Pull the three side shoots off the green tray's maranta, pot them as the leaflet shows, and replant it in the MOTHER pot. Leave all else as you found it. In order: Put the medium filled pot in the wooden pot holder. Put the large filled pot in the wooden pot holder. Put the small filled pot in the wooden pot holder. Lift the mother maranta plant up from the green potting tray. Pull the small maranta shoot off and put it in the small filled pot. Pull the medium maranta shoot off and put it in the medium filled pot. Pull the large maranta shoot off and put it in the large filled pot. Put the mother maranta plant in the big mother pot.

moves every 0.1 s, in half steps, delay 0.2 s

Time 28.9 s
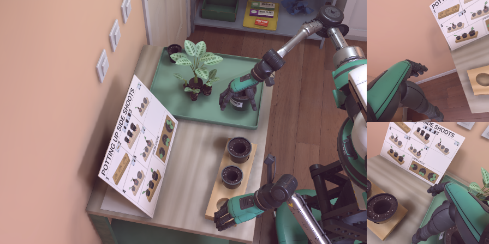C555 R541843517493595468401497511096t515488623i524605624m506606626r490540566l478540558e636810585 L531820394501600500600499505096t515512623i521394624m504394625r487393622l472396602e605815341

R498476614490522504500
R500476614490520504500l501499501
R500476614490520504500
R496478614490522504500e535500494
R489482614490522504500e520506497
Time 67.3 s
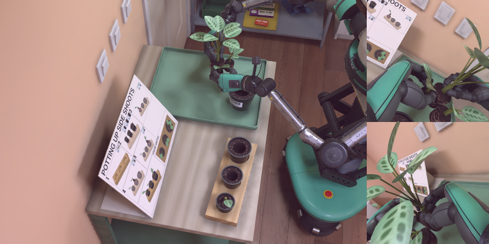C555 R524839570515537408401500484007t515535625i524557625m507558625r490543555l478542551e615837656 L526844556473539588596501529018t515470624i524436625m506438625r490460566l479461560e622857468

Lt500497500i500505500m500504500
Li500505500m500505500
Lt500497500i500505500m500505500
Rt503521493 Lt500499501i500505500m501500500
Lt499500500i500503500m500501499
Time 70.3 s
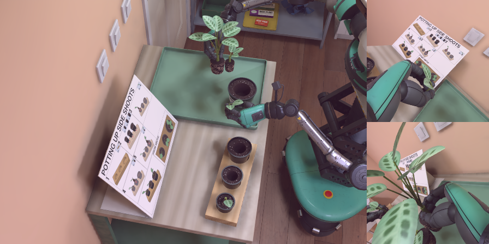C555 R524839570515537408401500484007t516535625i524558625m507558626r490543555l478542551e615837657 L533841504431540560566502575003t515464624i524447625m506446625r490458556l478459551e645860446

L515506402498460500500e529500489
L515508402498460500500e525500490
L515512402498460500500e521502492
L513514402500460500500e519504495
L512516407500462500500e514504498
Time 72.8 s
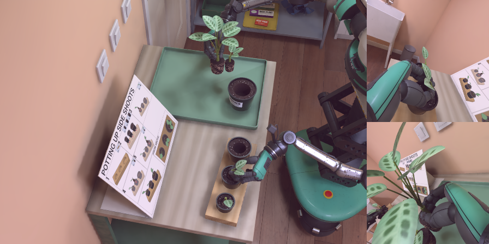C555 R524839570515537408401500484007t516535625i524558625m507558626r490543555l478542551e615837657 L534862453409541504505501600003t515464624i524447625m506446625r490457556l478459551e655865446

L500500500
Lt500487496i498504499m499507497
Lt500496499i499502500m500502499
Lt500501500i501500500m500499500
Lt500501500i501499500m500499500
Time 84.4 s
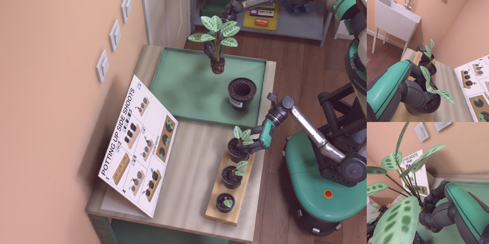C555 R524839570515537408401500484007t515535625i524558625m506558625r490543555l478542551e615837657 L542860480411544490488498599005t515465624i523447625m506445625r490457556l478458551e642869460

R500496500 L504500501t500502500i500498500m500498500
R500476500 L525498502500502500500t500505500i500493500m500493500r500500501l500501501
R504456497 L546496506t500508500i500488500m500490500r500502503e532512494
R516450485502502502500 L565494509t500505500m500491500r500501506l501502505e548526508
R529462469507502503500 L573494510m500496500l501501504e558536520
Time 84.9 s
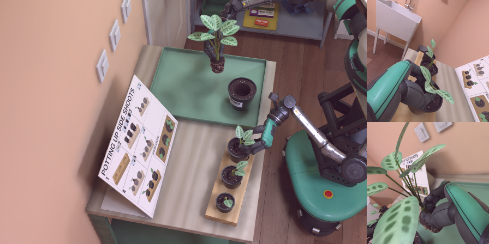C555 R524835570515537408401500484007t515535625i524558625m506558625r490543555l478542551e615835657 L546860481411544490488498599018t514471624i523439625m506437625r490459558l478459552e644871459

R548484451513502506500 L566484509500502498500r500500503l501502504e550532522
R566506436516502507500 L552468505500504498500r500500502l500501504e532522519
R580520433518502509500 L529440503499510494500r500500502e504514524
R585524439518502509500 L508420501498514490500r500500502e479512542
R571518455516502507500 L490414504498518490500r500500502e454504549
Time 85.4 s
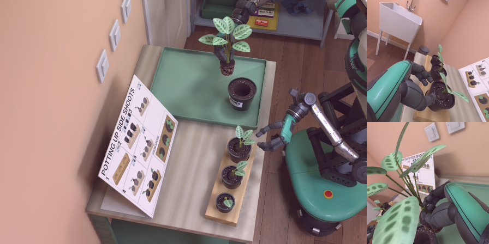C555 R537833557511548413401497486007t515535625i524558625m506558625r490543555l478542551e616829660 L561853483411546494492498600026t514474624i524433625m506433625r490460564l478462558e654877464

R549514469511500504500 L475426508498520490500e439490535
R524508486505500503500 L454454518498520488500
L439482525498518488500
R500500500 L442502526499514492500
L453508522499512494500
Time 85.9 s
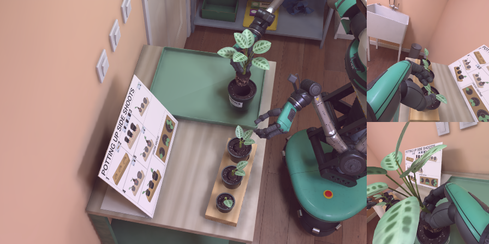C555 R548837550507555417401494487007t515535625i524558625m506558625r490543555l478542551e618828661 L552839486417555508509500600026t514474624i524433625m506433625r490460565l478461559e640875473

L474506513
hold
hold
hold
R502510486501500496500
R501522473501502494500e483506483
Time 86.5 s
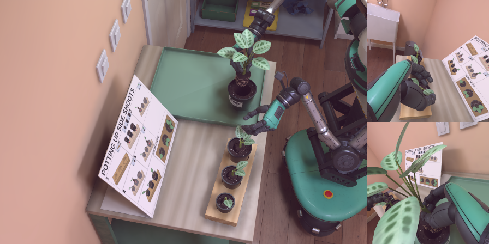C555 R548836550507555417401494487007t515535625i524558625m506558625r490543555l478542551e618828661 L546840490419558512514500599026t514474624i524433625m506433625r490460565l478461559e637874475

R501528473501502496500
R500528486
R501530496
R502530500
R502532502
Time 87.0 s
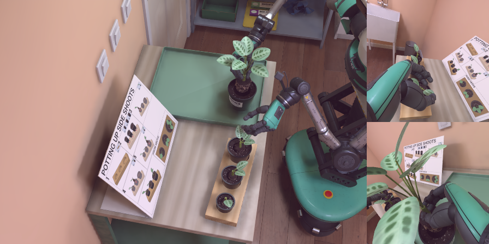C555 R548843545508556417401497488007t515535625i524558625m506558625r490543555l478542551e615831658 L546840490419557512514500599026t514474624i524433625m506433625r490460565l478461559e637874475

R500530500
R500532500
R500530500
R502530502
R502526502
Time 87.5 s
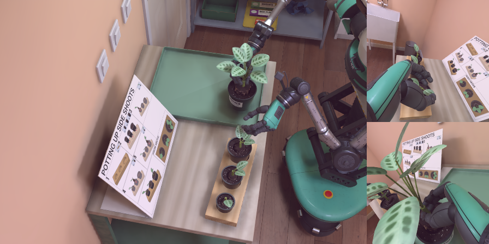C555 R548851545508556417401497488007t515535625i524558625m506558625r490543555l478542551e616834658 L546840490419557512514500599026t514474624i524433625m506433625r490460565l478461559e637874475

R500516500
hold
hold
hold
Rt500510497i499494498m500496498
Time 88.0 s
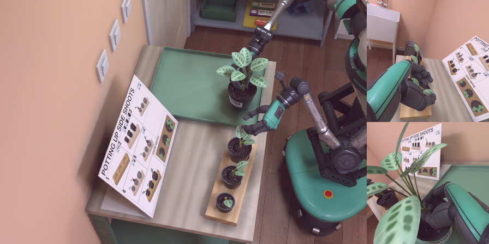C555 R548856545508556417401497488008t515535625i524558625m506558625r490543555l478542551e617835658 L546840490419557512514500599026t514474624i524433625m506433625r490460565l478461559e637874475

Rt500499500i500499500m500499500
Ri500501500m500501500
Rt500499500i500502500m500502500
Rt500499500i500503500m500502500
R501500504t500498500i500503500m500503500
R498498521t500492500i500508500m500508500r500498504l500498502
R495498541t500491500i500508500m500509500l501498503
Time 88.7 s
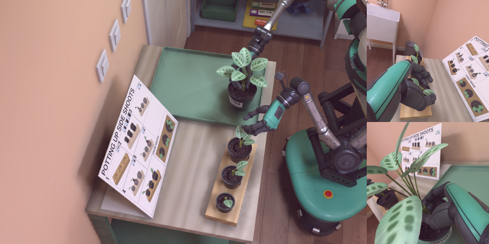C555 R548856545508556417401497488014t515532625i524561625m506561626r490543555l478542551e617835658 L546840490419557512514500599026t514474624i524433625m506433625r490460565l478461559e637874475

R492496560r500498507l501498506
R490494571t500497500
R490488573l500499503
R490478571r500500502l500500502
R490456571r500500502l500500502
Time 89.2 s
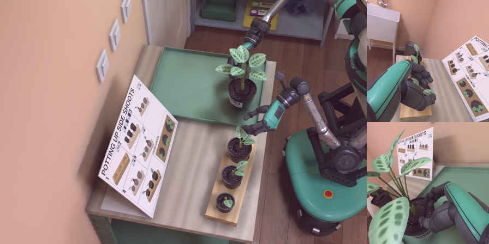C555 R546854561508556417401497488031t515524625i524569625m506570626r490540563l479539557e624829666 L546840490419557512514500599026t514474624i524433625m506433625r490460565l478461559e637874475

R490440571r500500502
R491442575
R491456579
R492476568
R492492550
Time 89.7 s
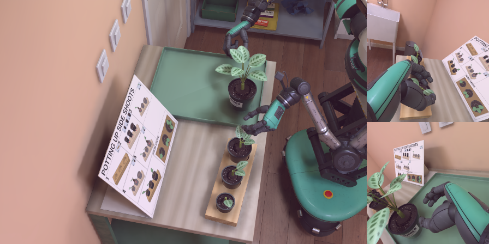C555 R544842580508556417401496488031t515523625i524569625m506570626r490540566l479539559e634821672 L546840490419557512514500599026t514474624i524433625m506433625r490460565l478461559e637874475

R496498525
hold
R500500500
hold
L502496500t501503500i500496500m500496500
L503480493t501509500i500491500m500491500
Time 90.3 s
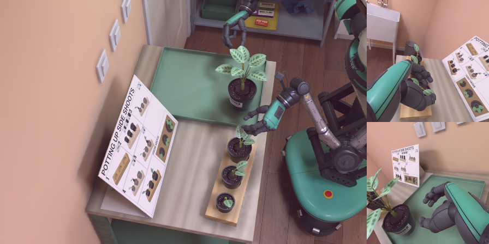C555 R543841587508555417401496488031t515523625i524569625m506570626r490540566l479539559e636820673 L546840490419557512514500599026t514474624i524433625m506433625r490460565l478461559e637874475

L506460487t500511500i500489500m500489500
L510432476e463472488
L515416467
L515410461
L516416465
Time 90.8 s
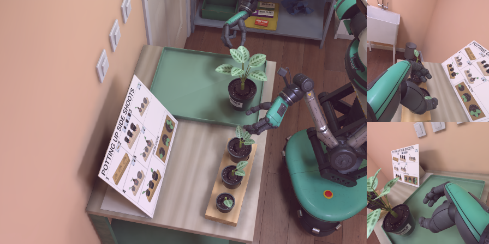C555 R543841587508555417401497488031t515523625i524569625m506570626r490540566l479539559e636820673 L548827485419557511514500599048t515485624i524421625m506421625r490460565l478461559e631868474

L514436473
L509460480
L504482489
hold
hold
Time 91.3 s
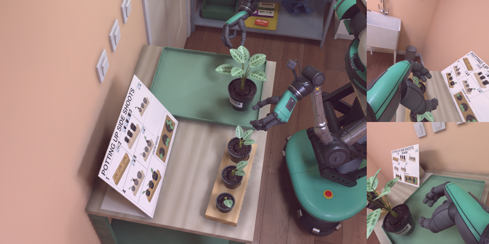C555 R543841587508555417401497488031t515523625i524569625m506570626r490540566l479539559e636820673 L551813479419558512514500599049t515485624i524421625m506421625r490460565l478461559e623861473

hold
hold
hold
hold
hold
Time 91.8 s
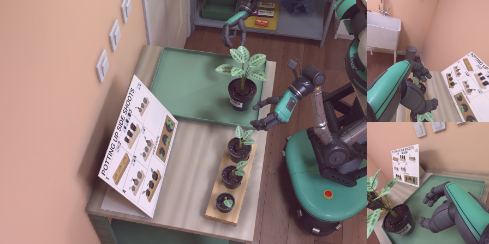C555 R543841587508555417401497488031t515523625i524569625m506570626r490540566l479539559e636820673 L551813479419557512514500599049t515485624i524421625m506421625r490460565l478461559e623861473

hold
hold
hold
hold
hold
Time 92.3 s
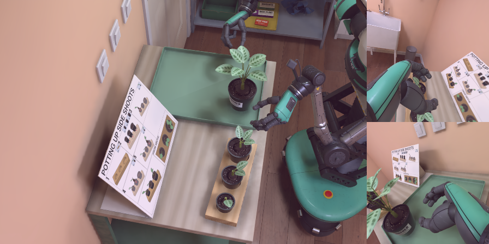C555 R543841587508555417401497488031t515523625i524569625m506570626r490540566l479539559e636820673 L551813479419557511514500599049t515485624i524421625m506421625r490460565l478461559e623861473

done
